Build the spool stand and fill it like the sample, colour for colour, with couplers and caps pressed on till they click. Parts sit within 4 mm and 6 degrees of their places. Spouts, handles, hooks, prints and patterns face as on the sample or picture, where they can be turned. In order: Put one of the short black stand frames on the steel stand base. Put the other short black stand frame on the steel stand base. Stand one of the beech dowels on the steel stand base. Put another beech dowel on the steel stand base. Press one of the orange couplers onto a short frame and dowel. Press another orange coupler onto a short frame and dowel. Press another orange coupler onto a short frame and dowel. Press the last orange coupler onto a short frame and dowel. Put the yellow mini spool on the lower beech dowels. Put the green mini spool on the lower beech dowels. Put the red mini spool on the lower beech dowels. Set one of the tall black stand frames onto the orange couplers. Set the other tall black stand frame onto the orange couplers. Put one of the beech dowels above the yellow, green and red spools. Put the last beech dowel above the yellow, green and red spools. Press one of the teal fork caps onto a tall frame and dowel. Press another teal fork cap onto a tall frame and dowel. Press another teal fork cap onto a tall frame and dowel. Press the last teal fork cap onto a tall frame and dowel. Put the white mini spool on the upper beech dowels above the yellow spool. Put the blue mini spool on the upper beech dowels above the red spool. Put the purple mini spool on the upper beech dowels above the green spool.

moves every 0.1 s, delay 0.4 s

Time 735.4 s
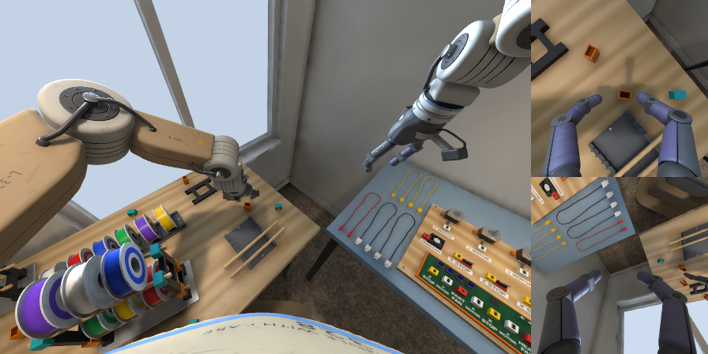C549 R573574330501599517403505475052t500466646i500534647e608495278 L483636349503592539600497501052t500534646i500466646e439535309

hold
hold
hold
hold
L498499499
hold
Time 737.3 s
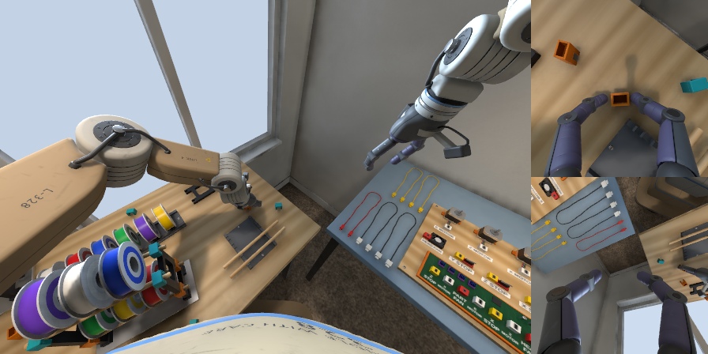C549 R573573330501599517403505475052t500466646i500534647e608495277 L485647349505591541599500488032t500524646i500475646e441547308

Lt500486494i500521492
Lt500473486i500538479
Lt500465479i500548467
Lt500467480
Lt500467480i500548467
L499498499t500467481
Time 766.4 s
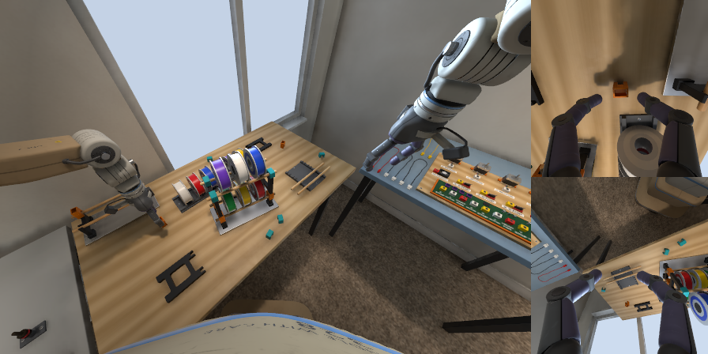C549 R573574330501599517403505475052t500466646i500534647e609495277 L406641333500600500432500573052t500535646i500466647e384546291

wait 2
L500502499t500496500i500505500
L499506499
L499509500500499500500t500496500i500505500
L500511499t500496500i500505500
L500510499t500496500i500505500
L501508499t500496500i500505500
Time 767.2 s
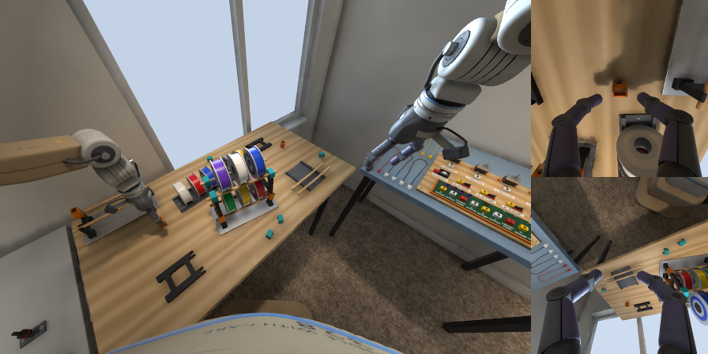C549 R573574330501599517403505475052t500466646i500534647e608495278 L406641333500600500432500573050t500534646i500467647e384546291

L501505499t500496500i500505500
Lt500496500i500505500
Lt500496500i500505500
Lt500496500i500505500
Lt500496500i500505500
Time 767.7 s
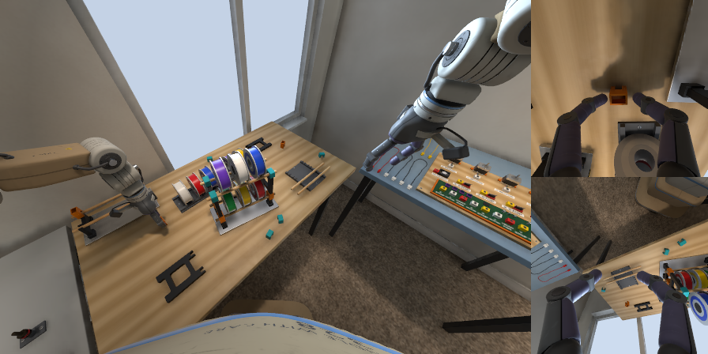C549 R573574330501599517403505475052t500466646i500534647e609495277 L406647333500600499431500573036t500527646i500475647e386549292

L500499499t500499500i500501500
Lt500488496i500519492
Lt500475488i500537479
Lt500466480i500547466
Li500546468
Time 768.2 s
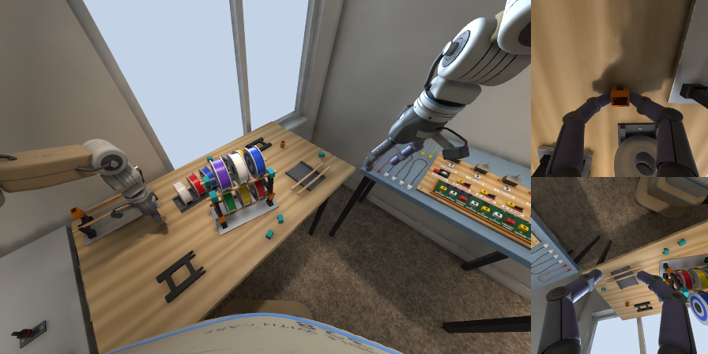C549 R573574330501599517403505475052t500466646i500534647e609495277 L406648334500600500431500573024t500522646i500481647e386550292

L501497498t500467481i500546467
L501492498t500468482i500547467
L499486499
L493477498
L485470495500501500500
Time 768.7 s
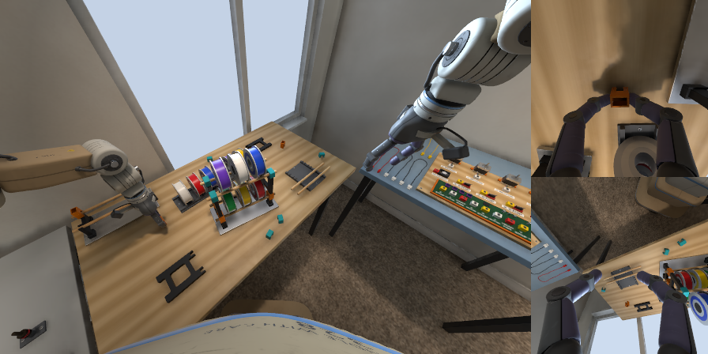C549 R573574330501599517403505475052t500466646i500534647e609495277 L406648333500600500431500573019t500519644i500483646e386550292

L469468492
L456470489500502500500
L448474488e481484479
L446478488e486482482
L445480488499501501500
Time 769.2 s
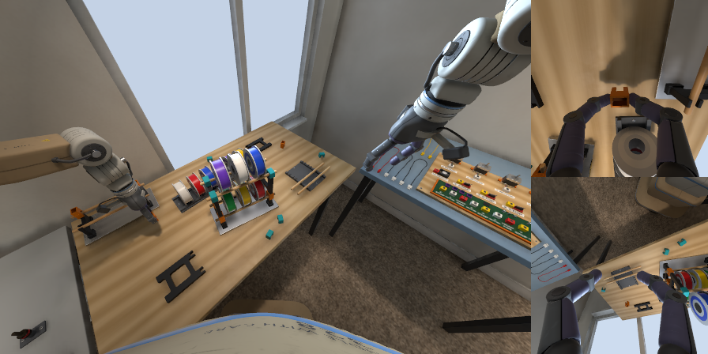C549 R573574330501599517403505475052t500466646i500534647e608495277 L398636332500600500432500573019t500519644i500483646e379543287

L445482487499502501500
L446485487500502501500
L449490488500502501500
L458499491
L471507493500501501500
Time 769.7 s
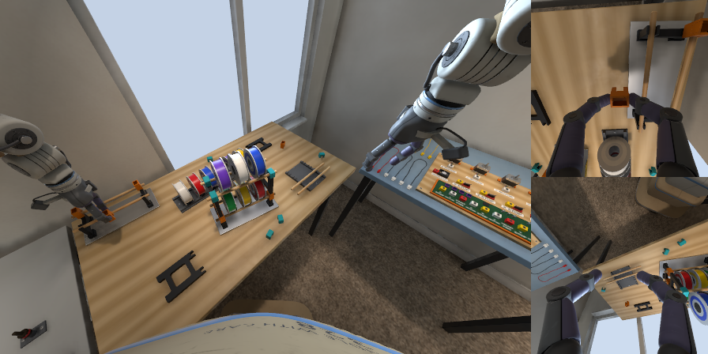C549 R573574330501599517403505475052t500466646i500534647e609495278 L371625327500600500434500575019t500519644i500483646e372536278

L485511496
L496510497
L500506498
hold
hold
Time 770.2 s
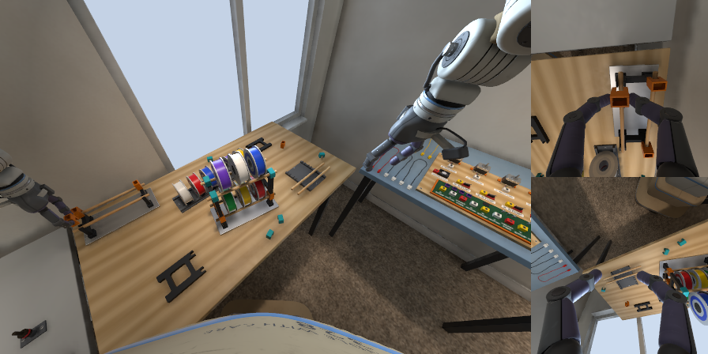C549 R573574330501599517403505475052t500466646i500534647e609495278 L349625322500600500436501577019t500519644i500483646e371537276

hold
L502500500
L503502500499500500500
hold
hold
hold
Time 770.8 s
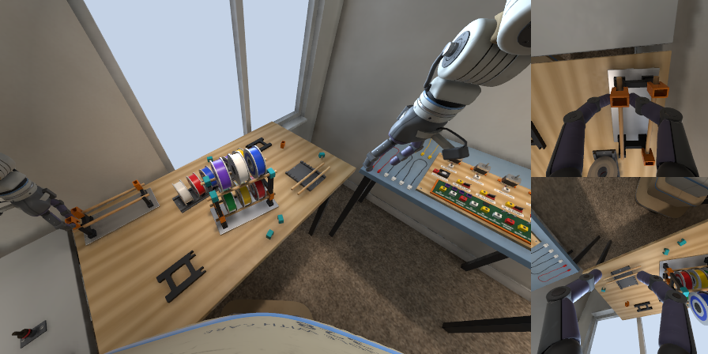C549 R573574330501599517403505475052t500466646i500534647e609495278 L348628322500600500436500577019t500519644i500483646e372539277

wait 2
L501499498
L501500497
L501501497
L501502498500500499500
L502503499
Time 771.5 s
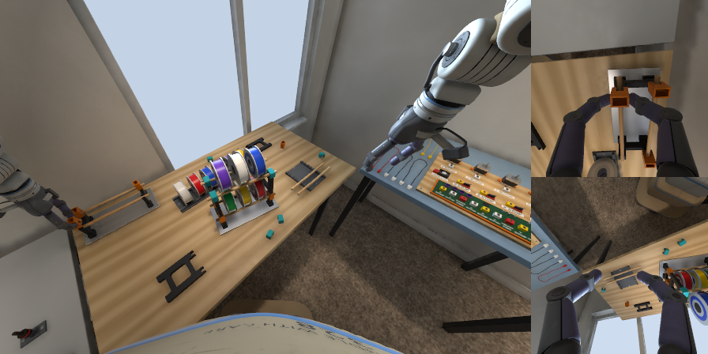C549 R573574330501599517403505475052t500466646i500534647e609495278 L348629322500600499436501577019t500519644i500483646e372539278

L502503499
L501503498
L501503498
L501503498
L502503499
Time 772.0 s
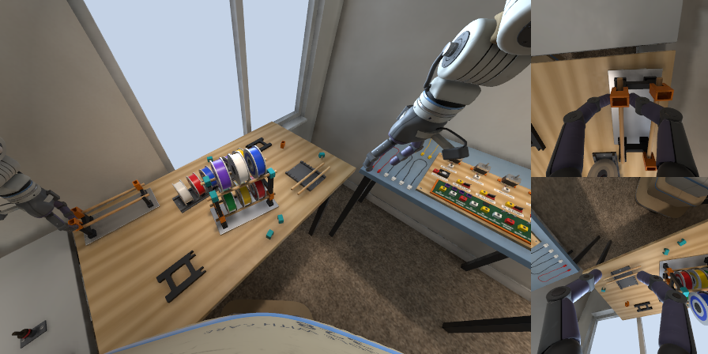C549 R573574330501599517403505475052t500466646i500534647e609495278 L348631322501600498436502577019t500519644i500483646e373541279

L502502499
hold
hold
hold
L501502498
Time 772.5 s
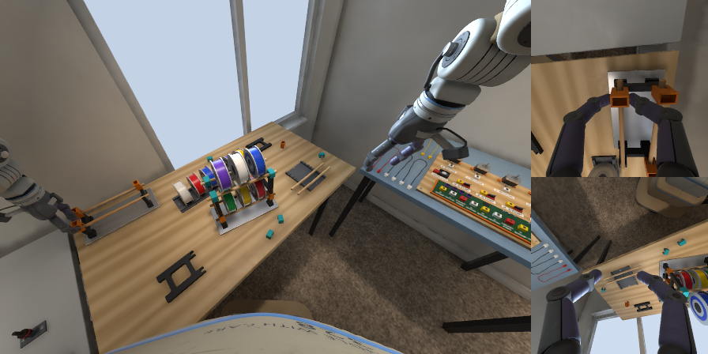C549 R573574330501599517403505475052t500466646i500534647e609495278 L348634322501600498436502577019t500519644i500483646e373542279

L501505497
L501507497
L501508497
hold
L500508497500500500500
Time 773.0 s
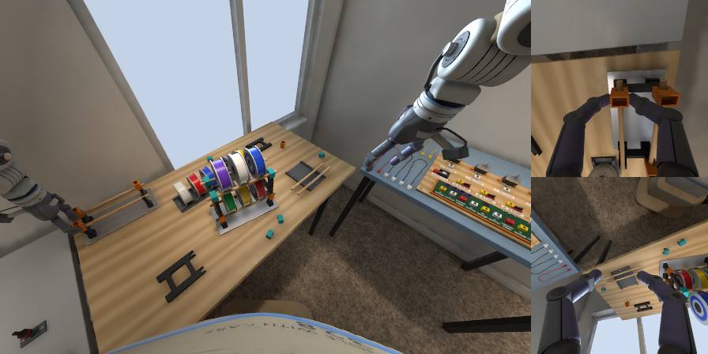C549 R573574330501599517403505475052t500466646i500534647e609495278 L348634322501600499436501577019t500519644i500483646e373543279

hold
hold
L500509497
L500511496
hold
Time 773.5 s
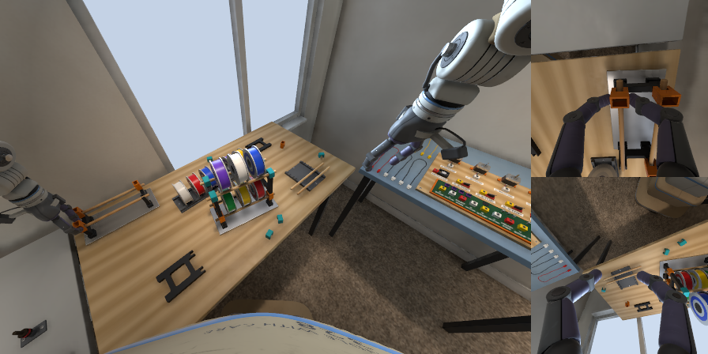C548 R573574330501599517403505475052t500466646i500534647e608495278 L348635322501600500436501577019t500519644i500483645e372543280

hold
hold
L499512496
L500512497
hold
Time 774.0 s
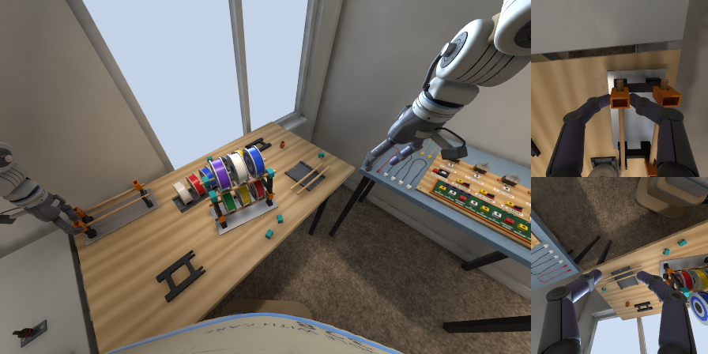C548 R573574330501599517403505475052t500466646i500534647e607495279 L348635322500600500436500577019t500519644i500483645e372543280

hold
hold
L499503497t500483493i500527488
L499495498t500501500i500501501
L500496498t500502500i500498500
L501497498t500503500i500497500
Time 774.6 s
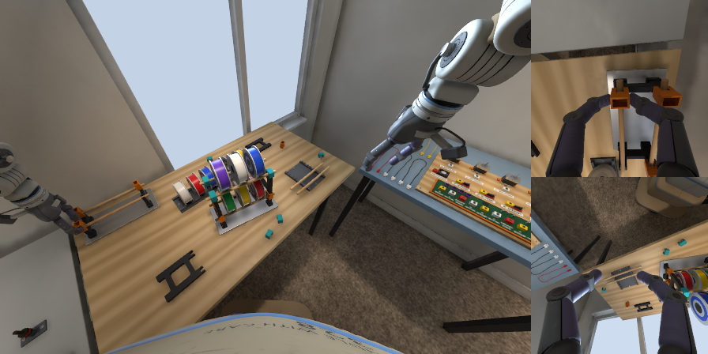C548 R573574330501599517403505475052t500466646i500534647e607495279 L348635323500600500436500577019t500519644i500483644e372544280

Lt500511501i500488500
L502496498t500514501i500484500
L502493498t500509501i500487500
L501488499t500503501i500494501
L503480500500501500500
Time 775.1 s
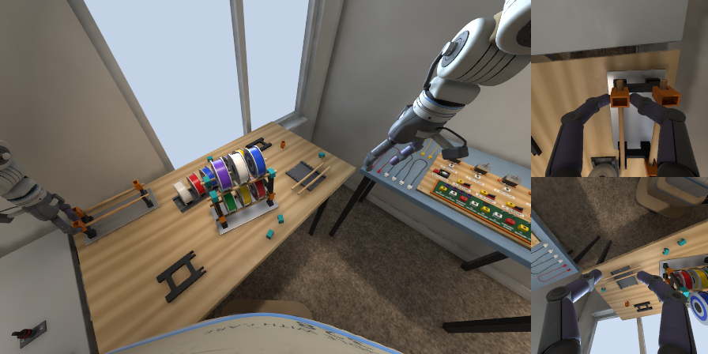C549 R573574330501599517403505475052t500466646i500534647e609495278 L348634322501600499436501577027t500523644i500480646e373542279

L508475501500503500500t500500501
L520476506500508500500
L531481511500513501500
L538487516500514501500
L540493517500512500500
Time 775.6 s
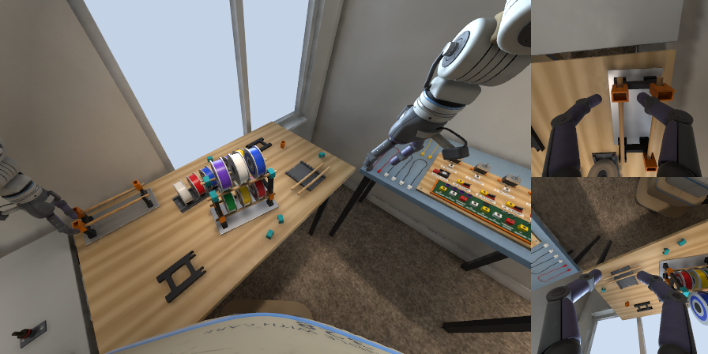C549 R573574330501599517403505475052t500466646i500534647e609495278 L349628322501600499437501577052t500534646i500466647e372538277

L536497515500510499500
L527499511500507499500
L519500506500505500500e508497510
L512499503500503500500
L507498501
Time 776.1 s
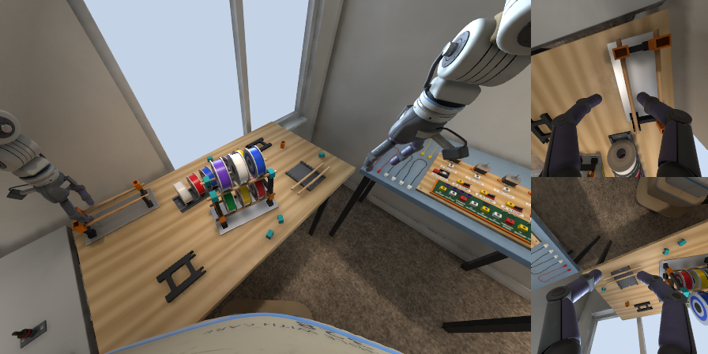C549 R573574330501599517403505475052t500466646i500534647e609495278 L365621329499600500454500589052t500534646i500466647e373535280

hold
hold
hold
B501500499
B505498496
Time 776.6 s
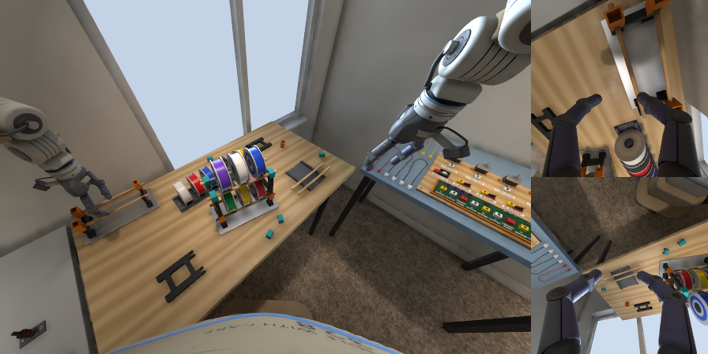C549 R573573330501599517403505475052t500466646i500534647e609495277 L374621333500600499462501592052t500534646i500466647e376533283

B510496492
B514494487
B519493483
B524491479
B528489475
B531487472
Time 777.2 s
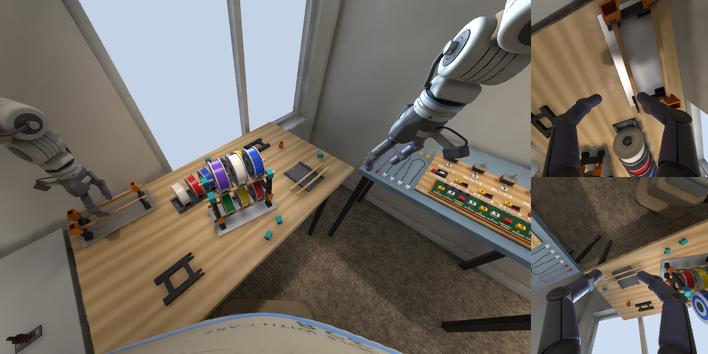C548 R574573330501599517403505475052t500466646i500534647e609495278 L374621334500600499461501592052t500534646i500466647e377534284

B535485469
B537485467
B540484464
B542483463
B544481461
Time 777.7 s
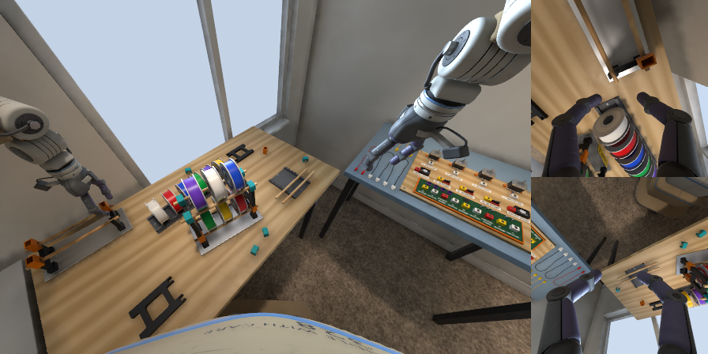C548 R574574330501599517403505475052t500466646i500534647e609495278 L374621334500600499461501592052t500534646i500466647e377534284

B543481461
B543482461
L500498497 B544482461
B541483463
B540483464
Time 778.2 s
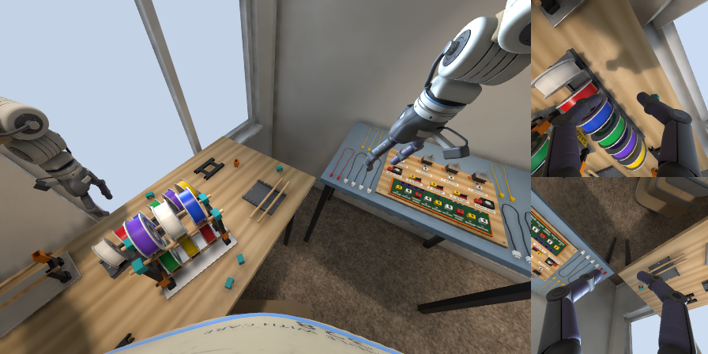C549 R574573330501599517403505475052t500466646i500534647e609495278 L374622334500600499461501592052t500534646i500466647e377533284

B538484466
B535486469
B532487472
B529488474
B524490478
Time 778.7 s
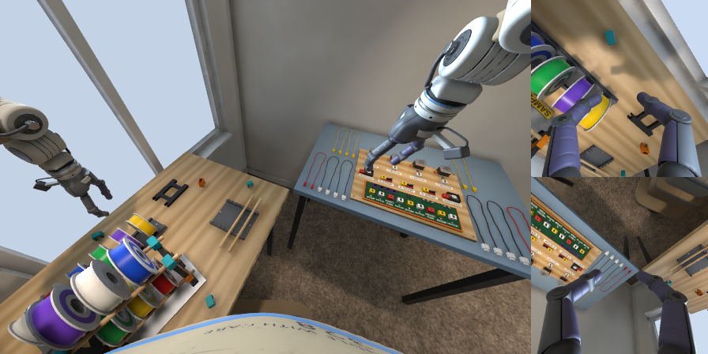C549 R573574330501599517403505475052t500466646i500534647e609495277 L374622333500600499461501592052t500534646i500466647e376534283

B520492482
B515494487
B510496491
B505498495
hold
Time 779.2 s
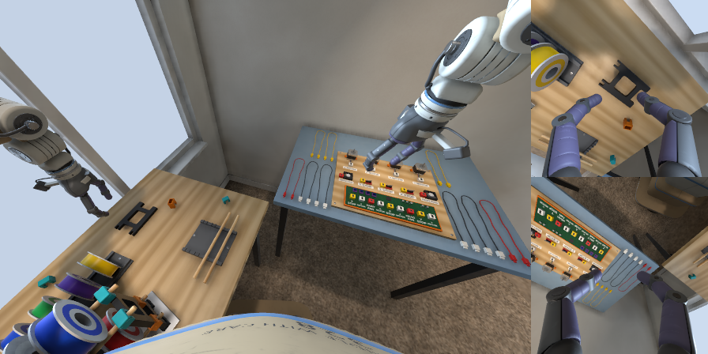C549 R573574329501599517403505475052t500466646i500534647e609495277 L374621333500600499461501592052t500534646i500466647e377533284

hold
hold
hold
hold
hold
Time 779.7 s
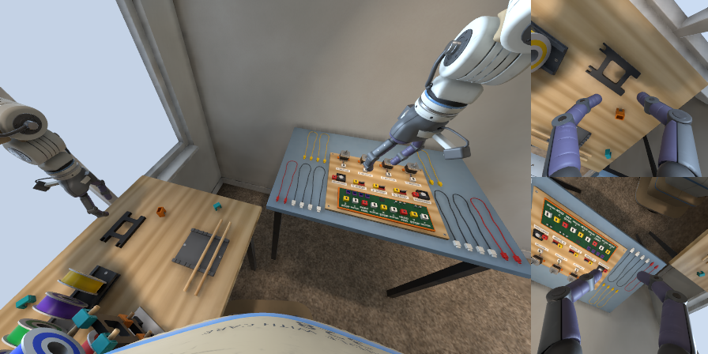C549 R573574329501599517403505475052t500466646i500534647e609495277 L374621333500600499461501592052t500534646i500466647e376533283

hold
L507500501500501500500
L514503504500502500500
L525507508500505500500
L535510512500509500500
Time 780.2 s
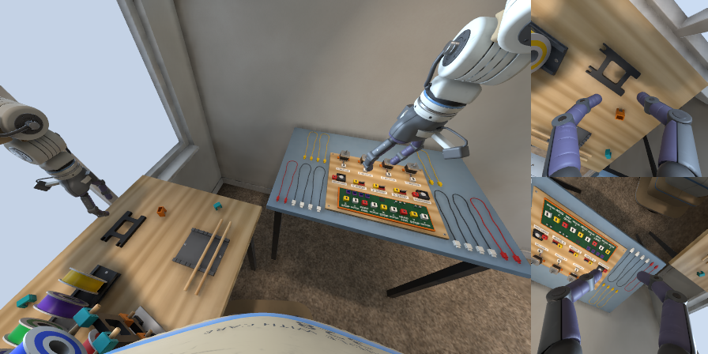C549 R573574330501599517403505475052t500466646i500534647e609495277 L374622333500600499461501592052t500534646i500466647e376534283

L544516516501512500500
L547521517501513500500
L540525513501512500500
L527525508501510500500
L514520504501507500500
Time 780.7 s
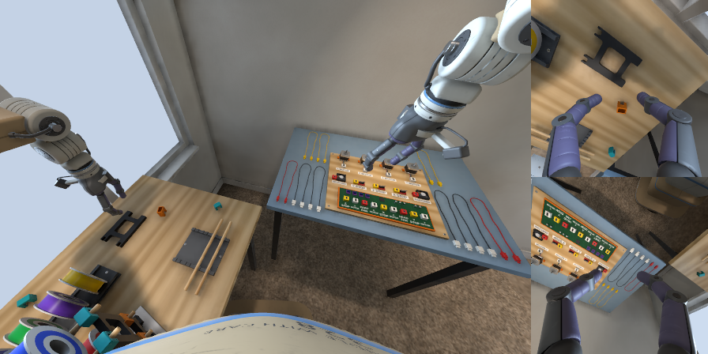C549 R573574330501599517403505475052t500466646i500534647e609495278 L384625338500600499469501595052t500534646i500466647e381535288

L505514500
L501507499
hold
L500498499500500500500
hold
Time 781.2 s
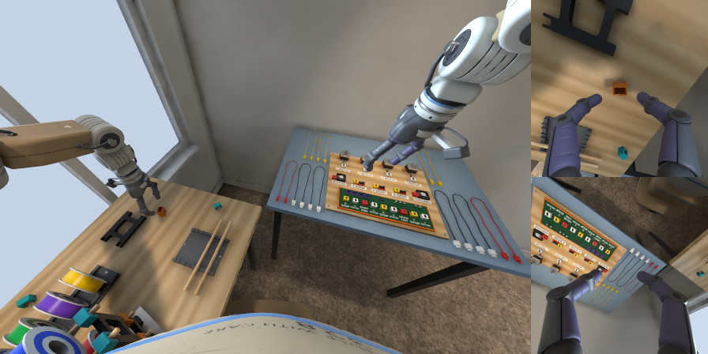C549 R573574330501599517403505475052t500466646i500534647e608495277 L401638344500600500489500599052t500534646i500466647e391542297

hold
L501501498t500495500i500505500
L501505497501500500500
L500509497t500494500i500505500
L500511498t500494500i500506500
L501510499t500494500i500506500
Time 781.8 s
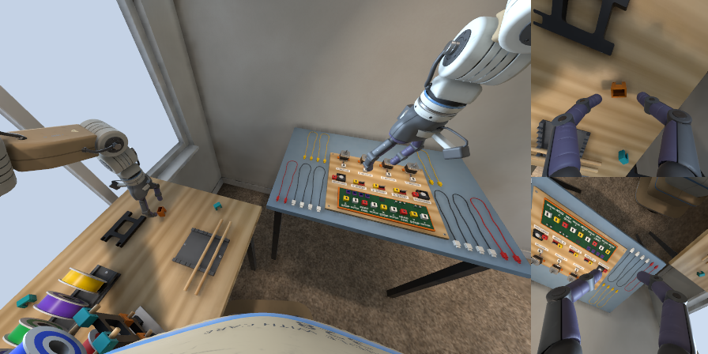C549 R573574330501599517403505475052t500466646i500534647e608495277 L402640344500600500489500599052t500534646i500466647e392544298

L501508498t500494500i500506500
L501504498t500494500i500506500
Lt500494500i500506500
L500499499t500494500i500506500
Lt500498499i500502499
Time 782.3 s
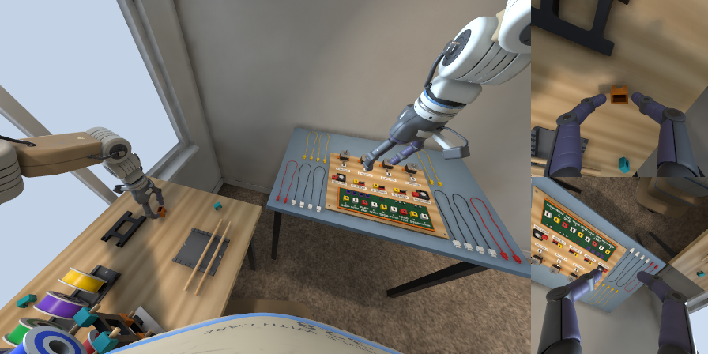C549 R573574330501599517403505475052t500466646i500534647e609495277 L402646344500600500489500599035t500525646i500474647e393547298

Lt500486494i500522491
Lt500473486i500540478
Lt500465479i500549466
L501498498i500548467
hold
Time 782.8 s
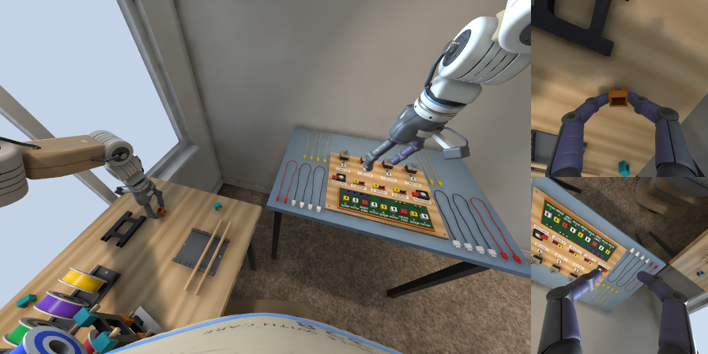C549 R573574330501599517403505475052t500466646i500534647e608495277 L401647344500600501489499599024t500519647i500479647e393548298

hold
L500492499
L499484498500499500500
L494473496501496500500
L487464493500494500500
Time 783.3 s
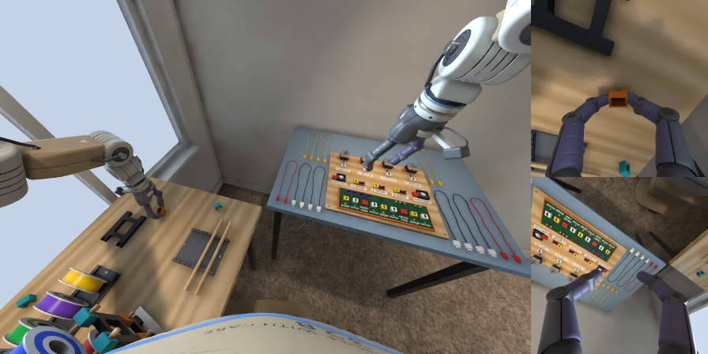C549 R573574330501599517403505475052t500466646i500534647e608495277 L402648344500600501489499599019t500516645i500480646e393548298

L475459489500491500500
L465459487500490500500
L464466487500491500500
L471477488499492500500
L479485491499494500500
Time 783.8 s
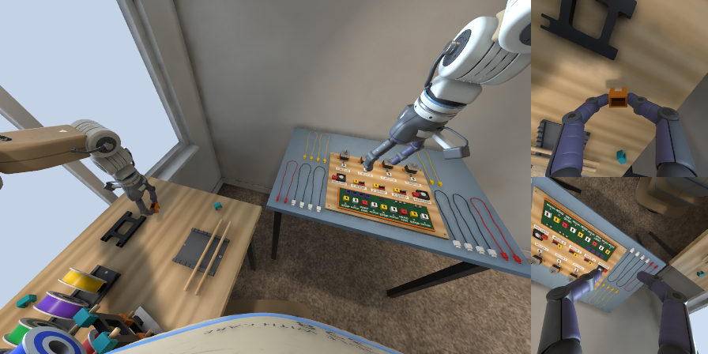C549 R573574330501599517403505475052t500466646i500534647e608495277 L398637343500600501484499599019t500516645i500480646e388542295

L486491495
L494496497500499500500
hold
hold
L501498498500500501500
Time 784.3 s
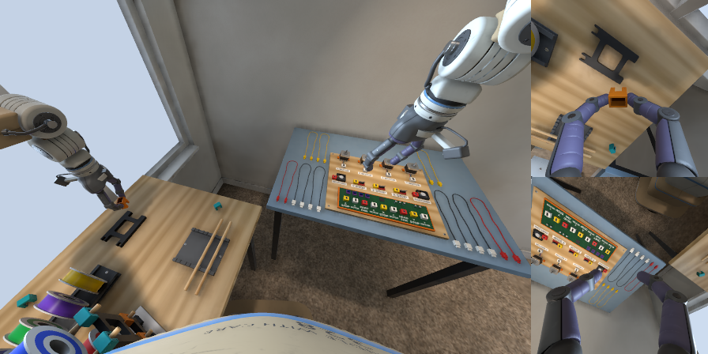C549 R573574330501599517403505475052t500466646i500534647e609495278 L382622337500600501468499595019t500516645i500480646e378534286

hold
L501498499
hold
B499501506
B498502516
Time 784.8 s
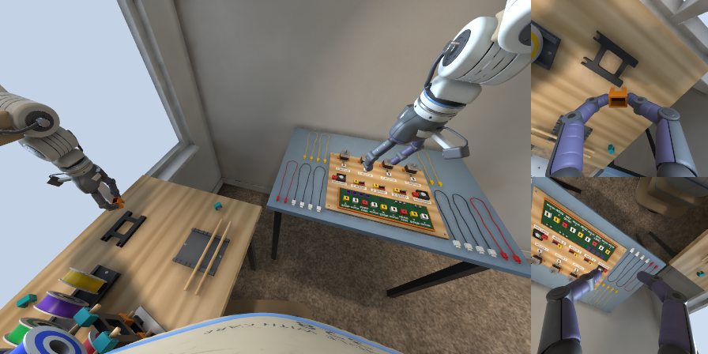C549 R573574330501599517403505475052t500466646i500534647e609495277 L380621337500600501467499595019t500516645i500480646e378534285

B496503527
Lt500467481i500549466 B494505538
B492506548
B490507557
B489508564
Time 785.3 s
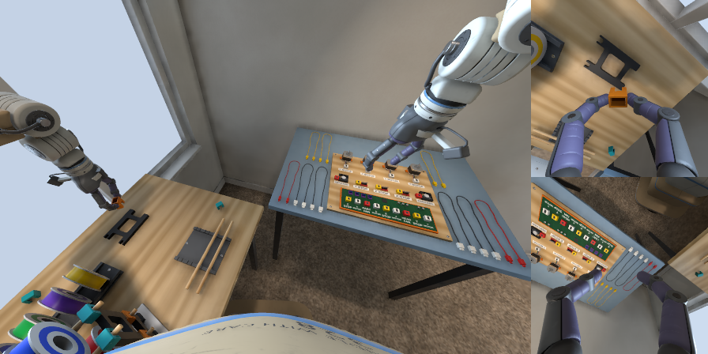C549 R573574330501599517403505475052t500466646i500534647e608495277 L380621337499600501467499595019t500516645i500480646e378534285

B488509570
B488509574
B487510578
B487510578
B488509576
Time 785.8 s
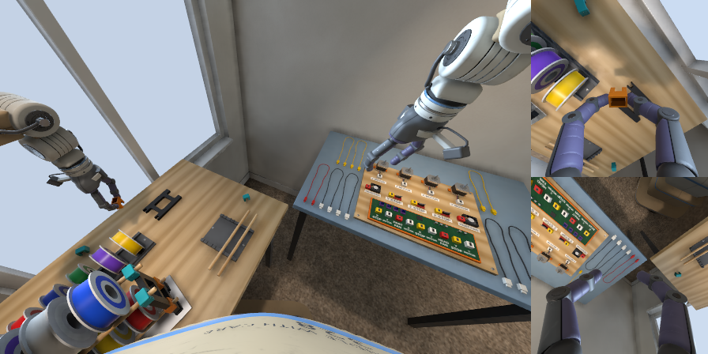C549 R573574330501599517403505475052t500466646i500534647e607495280 L380621337500600501467499595019t500516645i500481646e376534281

B488509571
B488509567
B490508563
B492506553
B493505544
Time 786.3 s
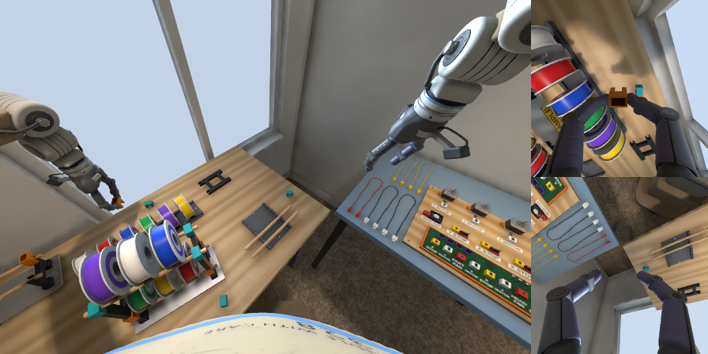C549 R573573330501599517403505475052t500466646i500534647e609495277 L380621337500600501467499595019t500516645i500481646e378534285

B494504533
B496503523
B498502512
hold
hold
